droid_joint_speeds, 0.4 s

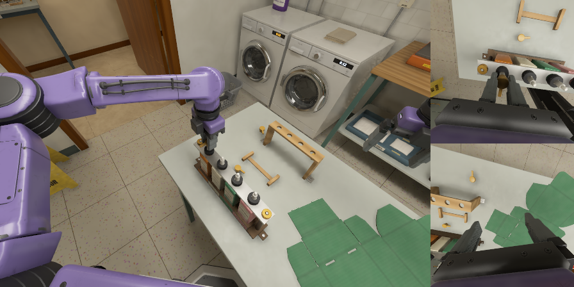R joints 157 66 28 102 79 106 11, 464 -400 258, 1 0 -100, -37 -93 -1, 94. L joints 111 30 73 99 -44 -97 -133, 489 80 193, 1 0 -100, -73 -68 -1, 24. Torso joints 800. Base. Camera 122 10 650, 62 8 -78, 13 -99 0

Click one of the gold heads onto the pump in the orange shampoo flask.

[0.05, 0.03, -0.02, 0.04, -0.03, 0.02, 0.01, 0.00, 0.03, 0.02, 0.06, 0.03, 0.05, -0.09, 0.06, 1.00, 0.002, 0.000, 0.000, 0.000]
